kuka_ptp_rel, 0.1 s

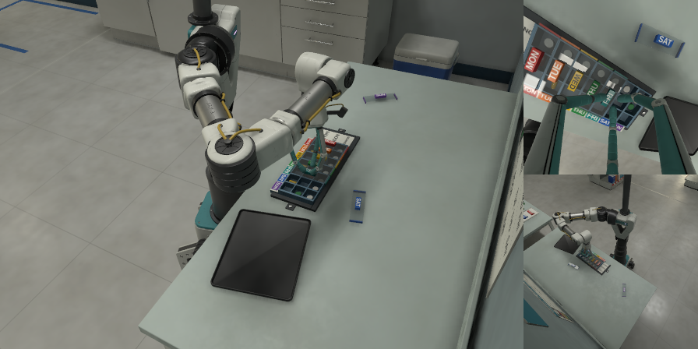R joints 92 64 -82 130 -91 103 -11, 360 -242 902, 0 -14 -99, -24 -96 14, 23, tips 0 -16 197, 12 15 199, -13 13 199. Torso joints 282. Base. Camera 502 -1172 1744, -22 70 -68, 97 24 -7

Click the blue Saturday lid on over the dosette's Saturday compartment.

PTP_REL {A1 0.23, A2 0.63, A3 0.07, A4 -2.12, A5 0.27, A6 -0.11, A7 2.63}
GRIP(27.8)
SET_thumb({thumb_x 0.0, thumb_y -1.8, thumb_z 0.5})
SET_index({index_x 1.9, index_y -1.2, index_z 0.9})
SET_middle({middle_x -0.9, middle_y -0.6, middle_z 1.0})
